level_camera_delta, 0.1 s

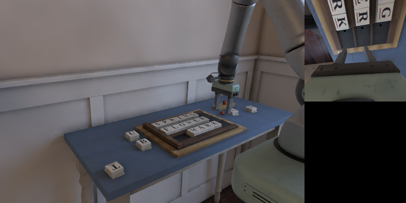R 315 341 939, 0 100 0, -53 0 85, 54. Base. Camera 1212, 0 31 95, 100 -1 0

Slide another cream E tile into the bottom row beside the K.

R537500549500505500500 B500500500
